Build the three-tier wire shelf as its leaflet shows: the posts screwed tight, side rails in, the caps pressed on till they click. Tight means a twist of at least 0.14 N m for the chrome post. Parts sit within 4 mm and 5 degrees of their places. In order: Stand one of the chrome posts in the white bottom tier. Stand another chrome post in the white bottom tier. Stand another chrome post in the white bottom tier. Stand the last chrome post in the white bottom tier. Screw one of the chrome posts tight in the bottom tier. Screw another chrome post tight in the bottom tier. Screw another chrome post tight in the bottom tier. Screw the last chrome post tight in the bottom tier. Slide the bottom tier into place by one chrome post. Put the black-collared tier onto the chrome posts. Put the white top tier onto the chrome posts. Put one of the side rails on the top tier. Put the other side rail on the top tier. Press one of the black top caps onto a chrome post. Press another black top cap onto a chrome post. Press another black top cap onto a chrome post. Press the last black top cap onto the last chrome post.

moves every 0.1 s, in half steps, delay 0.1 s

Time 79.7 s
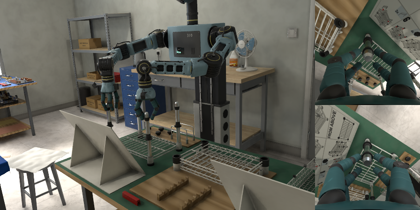C515 R435601615500600500530500595026t518479631i519521631m481521631r481479631e447538691 L483601567500600500401500513028t519522631i519478631m481479631r481521631e559550581

R503500501500516500500 L504498501500516500500
R498500494500556500500t500505500i500496500m500496500r500505500 L510498499500556500500t500498500i500505500
R493498490500602500500t500500499i500501500m500496500r500504500 L519498494500602500500i500501500m500501500r500499500
R488500487500638500500t500506498i500493498m500494498r500506498 L522500491500638500500t500490496i500516494m500514495r500486495
R485498486500654500500t501515494i500479492m500481492r500519492 L523500486500654500500t500480491i500529485m500527486r500474486e516482484
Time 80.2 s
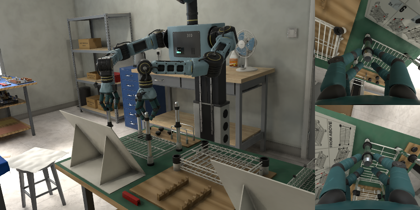C515 R434601614500600500559500580023t518481631i519520631m481516631r481484631e448538690 L484601566500600500411500545023t519520631i519481632m481483631r481517631e560550580

R480498490500660500500t501523489i500467483m500471484r500529483 L518500484500660500500t500474487i500535479m500533480r500467480
R477498495500662500500t500524489i500466481m500473484r500527483e512498479 L515498481500662500500t500476489i500533481m500522486r500478486
R478498503501662502500t500522490i500467482m500481489r500519488 L510498478500662500500
R479498507501662502500t500520491i500469484m500483490r500517490 L505498475500662500500t499477490i500533482m500520488r500480488
R481498512501664502500t500519492i500470485m500484491r500516491 L499498477500662500500i500532482m500519488r500481488
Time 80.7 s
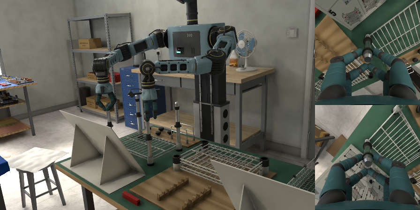C515 R429601612501600500599499485018t518484630i519518631m481506627r481495626e450539686 L487601562500600500498500600018t519518630i519483631m481495626r481505626e563546577

R482498516501664502500r500515491 L495498477500662500500t499478490
R486498521501664502500i500471486m500485492r500515492e495504510 L490498480500664500500i500532483m500519489r500481489e471476507
R489498525500662500500t500518493e492504515 L486498483499664498500
R494498527500662500500i500472487m500486493r500514492e490504520 L482498489500664500500t500478491i500531483m500518489r500482489
R500498527500662500500 L479498492500662500500
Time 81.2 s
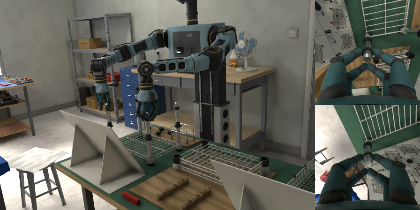C515 R426601615500600500530500405018t518484630i519518631m481506627r481495627e449540688 L484601559500600500589500546018t519517630i519483631m481495627r481505627e560543578

R505498528500664500500 L479498498500662500500
R510500526502664499500t500517493i500474488m500488493r500513493 L478498503498662501500t500480491i500531484m500517490r500483490
R516500524502664499500t500516494m500488494r500512494 L480498509498664501500i500530485
R519500521502662499500i500475489m500489494e497514518 L481500514498664501500t499481492i500529485m500516491r500484491
R522500516500662500500r500511494e497512518 L485500519500662500500m500515491r500485491
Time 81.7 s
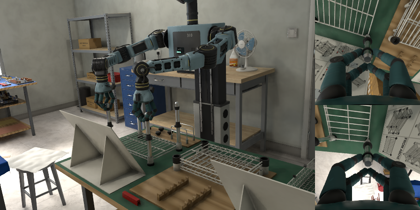C515 R427601620500600500428500431018t518484631i519518631m481506627r481495627e447543694 L480601559500600500581500441018t519517630i519483631m481495627r481505627e554541580

R525500511500662500500t500515494e499512511 L490500522500662500500i500528486m500515492r500485492
R525500507500664500500i500476489m500490495 L495500525500662500500
R525500500502664499500i500477490r500510495 L500500525498664501500e503494497
R523500495502664499500 L506500525498664501500e510494493
R522500491500662500500 L510500526498664501500t500482493m500514492r500486492e513494489
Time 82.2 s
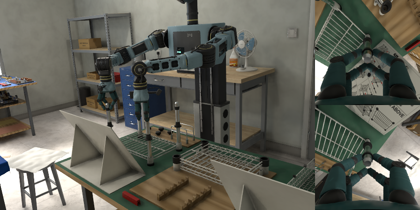C515 R432601621500600500403500523018t518483631i519518631m481506627r481495627e447546697 L478601562500600500494500400019t518517630i519483631m481495627r481505627e552540581

R519500486500664500500 L516500524500664500500t500483493e517496488
R516500484500656500500 L519500519500654500500e519498488
R511500488500614500500 L515500514502614499500i500527487
R507500496500566500500
hold
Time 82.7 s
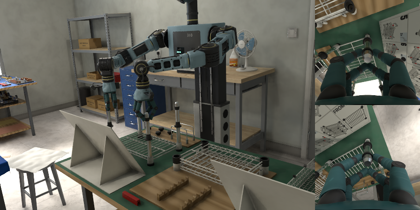C515 R435601617500600500477500597018t518483631i519518631m481506627r481495627e449549694 L481601566500600500408500460019t518517630i519483631m481494627r481505627e556539578

L504500505500508500500
hold
hold
hold
R501498504500500500500
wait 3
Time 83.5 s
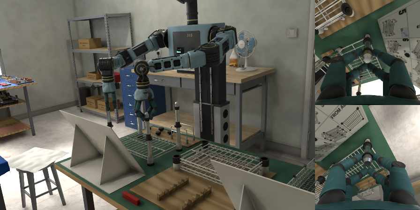C515 R435601617500600500484500599018t518483631i519518631m481506627r481495627e450549693 L481601566500600500406500467019t519517630i519483631m481494627r481505627e557539578

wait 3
Ri500476489m500491495r500510494 Lm500513492r500487492
Rt500511496i500483493m500494496r500507496 Lt500488496i500520492m500508495r500492495
R502500506500494500500t500503499i500495498m500499499r500501499 L501500504500494500500t500496499i500506498m500501499r500499499
R502500508500480500500t500499500i500501500m500503500r500497500 L499500503500480500500t500501500i500499500m500496500r500504500
R500500515500438500500t500497500i500504500m500505500r500495500 L493500498500438500500t500503500i500496500m500494501r500506501
R496500520500394500500t500496500i500504500m500505500r500494500 L487500494501394502500t500503500
R490500522500360500500r500496501 L484498488501360502500
R486498521500344500500i500501500e487482512 L486498483500344500500m500496501r500504501
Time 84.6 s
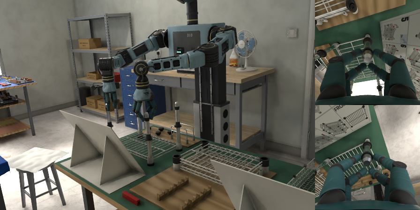C515 R435601619500600500460500591025t518479631i519521631m481510627r481490627e449549695 L480602566500600500417500445025t519520631i519479631m481490627r481510627e555539579

R482498516500340500500i500499500e489480506 L491498480500338500500m500493502r500508502
R478498511500338500500t500501500i500499500m500506502r500494502e491478499 L497498478500338500500m500491503r500509503
R477498505500338500500m500508503r500492502e496482495 L503498476498338501500r500508502
R475498502500338500500m500508503r500492502e498482486 L509498476498338501500m500495502r500505502
R478498497500336500500i500501500r500494502e501482483 L514498479500338500500
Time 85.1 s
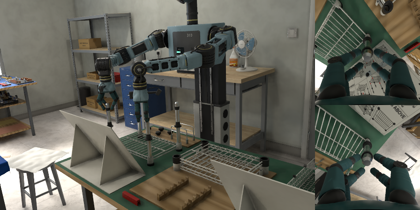C515 R431601621500600500400500508027t518478631i519521631m481516628r481485629e447545697 L478601562500600500510500400027t519522631i519479631m481481630r481519630e552540581

R481498492500336500500m500503501e503482476 L519498481500336500500
R484496484500336500500m500502501e507482470 L523498486500336500500m500499500e512502492
R488496481500338500500e511484467 L526498490500338500500e518504490
R493496477500338500500r500499500e512486465 L528500495500338500500e522506491
R497498478498338501500e514486464 L530500501500338500500e525510488
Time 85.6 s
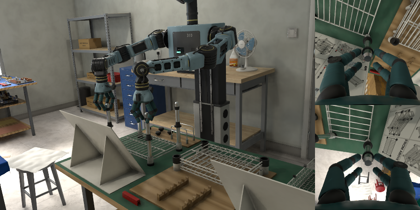C515 R426601619500600500449500414027t518478631i519522631m481521631r481479631e447542693 L481601558500600500594500465027t519522631i519479631m481479631r481522631e555541580

R503498476498336501500 L528500508500336500500
R507498477498336501500 L527498512500336500500
R514498479500336500500 L524498517500336500500
R517498482500338500500 L519498521500338500500
R523498486500338500500 L514498523500338500500e515516500
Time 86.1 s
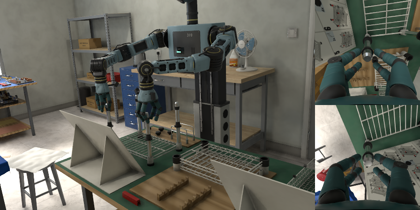C515 R426601614500600500555500416027t518478631i519522631m481522631r481478631e449540688 L486601559500600500573500568027t519522631i519479631m481478631r481522631e560544578

R525498492498338501500 L508498527500338500500e507514502
R529498497498338501500 L503498529500338500500e501512504
R528498504498338501500e495492504 L498498528500336500500
R528498508500338500500e495492510 L491498526500336500500
R523498514500336500500e492492513 L488498523500336500500
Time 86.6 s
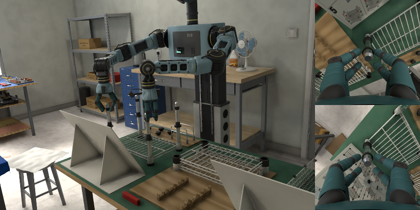C515 R431601612500600500599500512027t518478631i519522631m481522631r481478631e450539687 L487601563500600500471500596027t519522631i519479631m481478631r481522631e563547578

R521498519500336500500e490494514 L483498518500338500500
R517498522500348500500 L481498514500350500500
R512498517500392500500 L487500511500392500500
hold
L499500504498476501500
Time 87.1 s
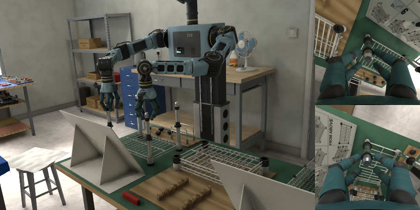C515 R435601615500600500540500592027t518478631i519522631m481522631r481478631e447538691 L484601567500600500403500524027t519522631i519479631m481478631r481522631e559550580

L501498502
R503500501500498500500
hold
L503498501500500500500
R503498503t501501500m500499500r500501500 Li500501500m500501500r500499500
R503498503500502500500t501505500i500496500m500495500r500505500 L503498501500502500500t500496500i500505500m500505500r500495500
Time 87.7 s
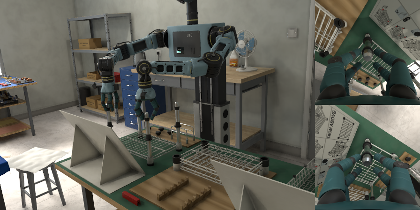C515 R435601615500600500530500595027t518478631i519522631m481522631r481478631e447538691 L483601567500600500401500513027t519522631i519479631m481478631r481522631e559550581

R503498501500506500500 L504498501500506500500
R499498496500538500500t499500500i500496500 L508498499500538500500t500496500r500495500
R495498491500584500500t500499499i500496500m500496500r500505500 L516498497500584500500t500499500i500501500r500498500
R489500487500626500500t500507498i500493498m500493498r500507498 L521500493500626500500t500490496i500516494m500514494r500485494
R485498486500650500500t500518493i500479491m500479490r500521490e515502474 L522500489500650500500t500480491i500529485m500527486r500473486
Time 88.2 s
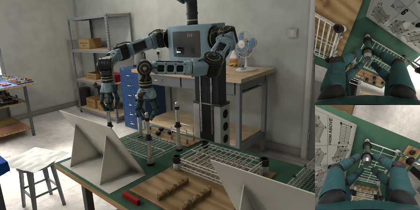C515 R434601614500600500553500585023t518479631i519518631m481516631r481484631e448538690 L484601566500600500407500537023t519520631i519481631m481483631r481516631e560550580

R481500487500660500500t500526488i500467482m500468481r500531481e515500474 L520500483500658500500t500475487i500537478m500533479r500467479
R479498492500662500500t500526487i500465479m500471481r500529481 L516498478500662500500t500477489i500535479m500523485r500477485
R479498498501662502500t500524489i500465480m500478486r500522486 L512498477500662500500i500535480m500521487
R478498503501662502500t500522490i500467481m500480487r500520487 L505498475500664500500r500479487
R478498509501664502500t500521491i500467482m500481488r500519488 L500498475500664500500t500478490r500480487e489478497
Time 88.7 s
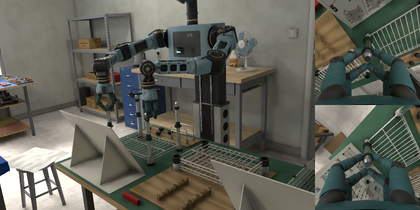C515 R430601612501600500600499504017t518483630i519518631m481505626r481495626e450539687 L487601563500600500478500598018t519517630i519483631m481495626r481505626e563547578

R479498513501664502500i500468483m500481489r500519489 L495498477500664500500e481474500
R483498520500664500500t500520491i500469483m500482489r500518489 L490498480500662500500i500534481m500520488
R486498523500662500500i500469484m500482490r500518490e493502517 L484498484500662500500
R490498526500662500500t500519492i500470484m500483490r500517490 L480500490500662500500r500480488
R495498529501662502500 L479498494500664500500i500533481
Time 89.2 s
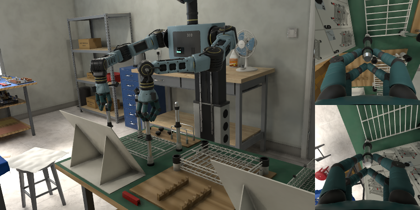C515 R427601614501600500548500412018t518483630i519518631m481505627r481495626e449540688 L485602559500600500578500563018t519517630i519483631m481495626r481505626e560543578

R501500529503662501500i500471485r500516491 L477498499500664500500t499479491i500533482
R505500530502664499500m500484491 L477498505500664500500m500519489r500481488
R511500528500664500500e493512523 L478498511498662501500
R517500526500664500500e493512523 L481500514498662501500
R519500521500662500500t500518493e495512518 L485500519498664501500
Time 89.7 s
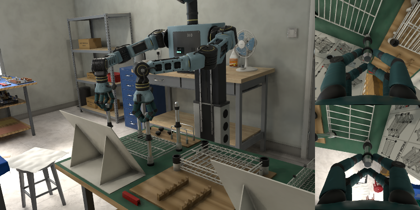C515 R427601619500600500434500425018t519483630i519518631m481505627r481495627e447543693 L480602558500600500586500448018t518517630i519483631m481495627r481505627e554541580

R523500518502662499500e500514513 L488500523498664501500
R525500513502662499500m500485491r500515491e504516505 L493500525498664501500t500480492i500532483m500518489r500482489
R527500506502664499500i499472486e506516500 L500500527500662500500
R525500500500664500500i499472486m500485492r500515492 L507500527500662500500
R525500494500664500500i499472486 L510500526500664500500e508494493
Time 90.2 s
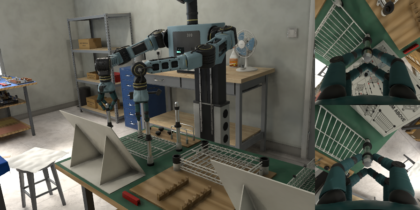C515 R431601621500600500403500526018t519483630i519517631m481505627r481495627e447545696 L478602563500600500492500400018t518517630i519482631m481495627r481505627e552540581

R522500491500662500500 L516500524498664501500t500481492i500531484m500517490r500483490e513492488
R519500486502662499500 L521500521500664500500
R515500487502632499500t500518493i499473486m500486492r500514492 L519500515500632500500t500482492
R510500493500584500500 L516500510500584500500i500530484r500484490
R508500498500540500500i499474487
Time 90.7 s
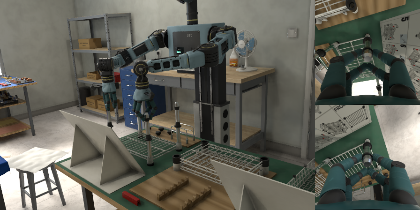C515 R434601618500600500473500596018t519483631i519517631m481505627r481494627e449549694 L480602566500600500410500457019t518517630i519483631m481495627r481505627e556539579

hold
hold
R506500505
hold
R503498501500500500500
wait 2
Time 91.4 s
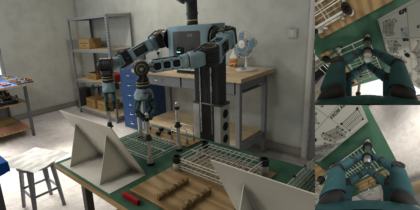C515 R435601617500600500484500599018t519483631i519517631m481505627r481494627e450549693 L481602567500600500406500466019t518517630i519483631m481495627r481505627e557539578

hold
R506500505500494500500t500514495i499479490m500489494r500511494 L503500501500496500500t500484494i500525488m500514492r500486492
R506500506500484500500t500505498i500492497m500496498r500504498 L502500499500486500500t500494498i500510496m500505497r500495497
R502500512500442500500t500499500i500501500m500501500r500499500 L497500497500444500500t500501500i500499500m500499500r500501500
R498500520500398500500t500497500i500503500m500504500r500496500 L491500492500398500500t500503500i500497500m500496500r500504500
R492500521500362500500t500496500i500504500m500505500r500495500 L488500487501362502500t500503500i500497500m500496500r500504500
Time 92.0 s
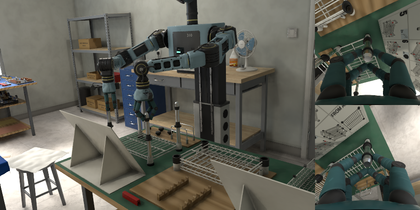C515 R435601618500600500476500597020t519481631i519518631m481506627r481494627e450549694 L480602566500600500409500459021t518518630i519482631m481494627r481506627e556539578

R488500521500344500500m500503500r500497500e488482514 L486498483501346502500
R482498516500340500500i500501500e488478508 L489498478500340500500i500499500
R479498513500338500500t500501500m500507502r500494502e490478503 L495498477500338500500t500499500m500493502r500507502
R477498507500338500500m500509503r500491503e494480495 L501498477500338500500t500500501m500491503r500509503
R475498502500338500500t499501500m500509503r500491503 L507498477498338501500
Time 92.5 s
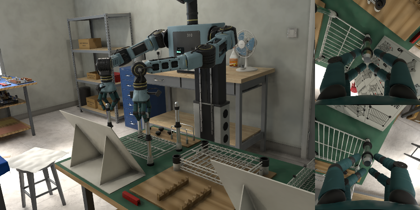C515 R432602621500600500405500531027t519478631i519521631m481511628r481489627e447546697 L478602563500600501486501401026t518521630i519479631m481489627r481511627e552540581

R478498497500336500500m500507502r500493502 L514498479498338501500e502500499
R481498492500336500500i500501500 L519498481500336500500e509500495
R483496485500336500500m500503501r500497501 L524498484500336500500
R486498481500338500500 L526498490500338500500
R491498478500338500500 L527500493500338500500r500501500
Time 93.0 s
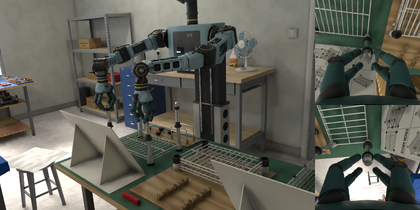C515 R427602620500600500430500429026t518479631i519522631m481520631r481480631e447543695 L480602558500600500582500443026t518521631i519479631m481482630r481518630e554540581

R497498478500338500500 L530500501500338500500
R503498476498336501500e512484467 L527498506500338500500e526512490
R509496476498336501500 L527498512500336500500m500499500e524512490
R514496479498336501500 L524498516500336500500i500499500m500498501r500501501e521512493
R517498482500338500500 L519498521500336500500r500502501e518516496
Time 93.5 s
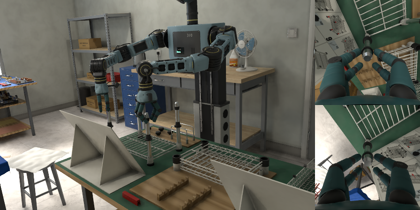C515 R426602615500600500533500406027t518479631i519522631m481521631r481479631e449540689 L485602558500600500587500548026t518521631i519479631m481481630r481519630e559543578

R521498487498338501500 L516498524500338500500m500498501e513518500
R525498492500338500500 L508498527500338500500e508518504
R529498497498338501500 L505498528500338500500e500518506
R528498502500338500500 L498498528500336500500m500499500r500501500e495518510
R528498508500338500500 L491498526500338500500e488518514
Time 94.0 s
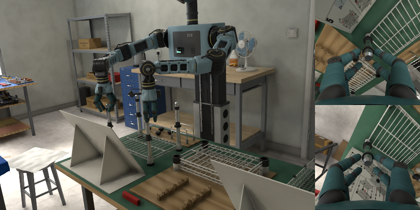C515 R430601612500600500599500487027t518479631i519522631m481521631r481479631e450539686 L487602562500600500495500600027t518521631i519478631m481479631r481521631e563547577

R525498513500336500500 L486498523500336500500e483518518
R521498519500336500500 L483500518500338500500e477516520
R517498522500346500500 L482500516500346500500e475512521
R512498517500388500500 L487500511498386501500
R507498510500436500500
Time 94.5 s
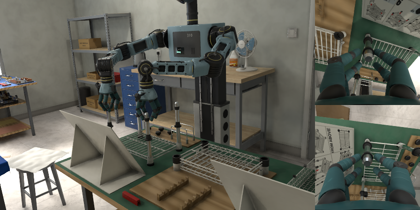C515 R434601614500600500556500583027t518479631i519522631m481521631r481479631e448538690 L484602566500600500409500541028t518522631i519478631m481479631r481522631e560550580

hold
L503498501500492500500
L503498501
hold
hold
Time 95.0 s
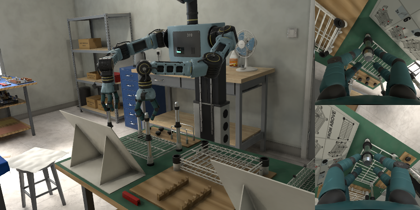C515 R435601615500600500530500595027t518479631i519522631m481521631r481479631e447538691 L483602567500600500401500513028t518522631i519478631m481479631r481522631e559551581

R503500501500504500500t500510500i500489500m500495500r500505500 L503498501500504500500t500494500i500510500m500510500r500490500
R503500501500514500500 L504500501500516500500
R498500494500554500500t500501500i500493500m500495500r500505500 L512500498500554500500t500499499i500507500m500504500r500496500
R494500489500598500500t500498499i500501499m500495500r500505500 L517500495500598500500t500493496i500508496m500507496r500493496
R489502487500634500500m500495500r500505500 L522500491500632500500t500482492i500522488m500519489r500481489
R485500486500650500500t500502500i500497499m500499500r500501500 L521500487500650500500t500473487i500533479m500531480r500469480
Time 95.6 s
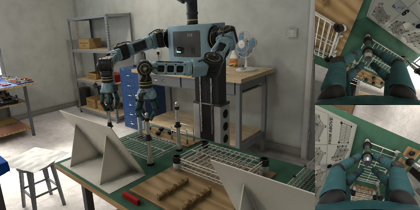C515 R434601614500600500551500586022t518480632i519519632m481516631r481484631e448538690 L484602566500600500406500535021t518520631i519483631m481486630r481514630e560550581

R480500490500654500500t500512496i500481493m500486494r500513494 L517498482500654500500i500534479m500526483r500474483e514480485
R479498494498656501500t500521491i500467484m500474485r500526485e510500480 L515498481500656500500t500473488i500534480m500522486r500478486e506476486
R479498500501656502500t500526487i500460476m500467478r500533478 L510498478500656500500t500474488i500535479
R478498503501648502500m500475482r500526482 L505498477500648500500
R485498505501608502500i500460476r500525483 L503498484500610500500t500475488
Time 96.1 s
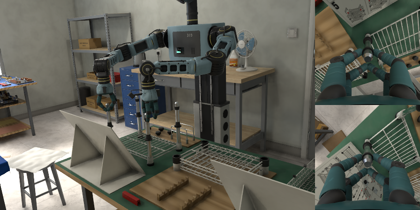C515 R430602612500600500600500500018t518483630i519518631m481505627r481495627e450539686 L487602563500600500482500598018t518517630i519483630m481495626r481505626e563547578

R493498504500562500500 L503498491
hold
L504498501500508500500
hold
R501498502499500503500
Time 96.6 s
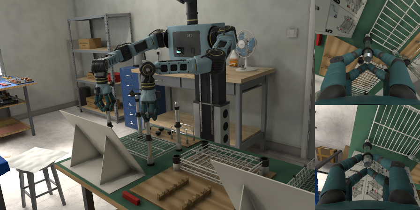C515 R428602612501600500589499454018t518483630i519517631m481505627r481495627e450540686 L487602561500600500530500595018t519517630i519483630m481495626r481505626e562546577

hold
hold
hold
R500496506500514500500 L504496501500514500500
R499496509501528502500 L504494499500528500500
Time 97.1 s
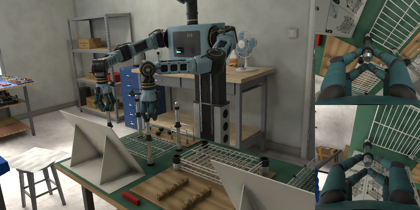C515 R428602612500600500589500454018t518483630i519517631m481505627r481495627e450540686 L487602561500600500531500595018t519517630i519483630m481495626r481505626e562546577

R497496509501540502500 L503494497500540500500
R497496509501544502500 L503494497500544500500
R497496509500546500500 L501494496500546500500
R495496512500548500500 L501494496500546500500
R495496512500548500500 L499496496500546500500
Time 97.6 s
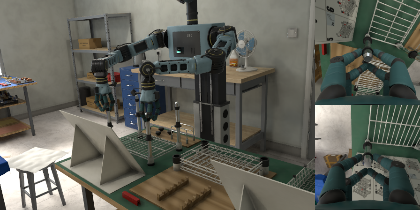C515 R428602613500600500575500434018t518483630i519518631m481505627r481495627e450540687 L487602560500600500553500585018t519517630i519483630m481495626r481505626e562545577

R495496512500548500500 L499496496500546500500
R495496512503548501500e501494496 L497496497500546500500i501536478
R495496512503546501500 L497496497501546502500
R496496514503546501500 L497494497501546502500
R498496513500546500500 L497494497500548500500
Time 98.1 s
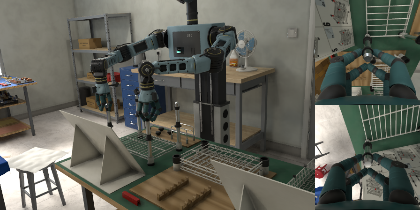C515 R427602614500600500550500413018t518483630i519518631m481505627r481495627e449540688 L486602559500600500577500564018t519517630i519483630m481495626r481505626e561544578

R498496513500548500500 L495494497500548500500
R498496513500548500500 L495496497500548500500
R498498513500548500500 L496496499500546500500
R498496513500546500500 L496496499500546500500e487488506
R500496515502546499500i499460474 L496496499500546500500
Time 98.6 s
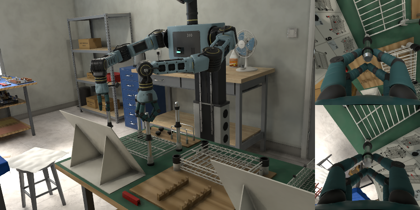C515 R426602616500600500520500402018t518483630i519518631m481505627r481495627e448541690 L484602558500600500593500536018t519517630i519483630m481495626r481505626e559543578

R500496515503546501500 L496494501500546500500
R500496513503538501500 L498494501500538500500
R501496510501528502500 L501496502498530501500
R503498503500498500500 L503498503500498500500t499476489i501536477
hold
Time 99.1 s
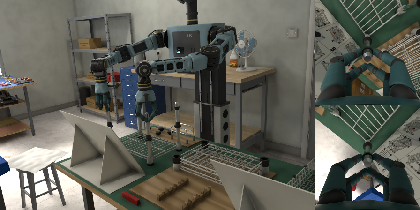C515 R426601617500600500492500400018t518483630i519518631m481505627r481495627e448542691 L483602558500600500600500509018t519517630i519483631m481495626r481505626e557542579

hold
hold
Li501536477
Li501536477
R502496508500510500500 Li501537477
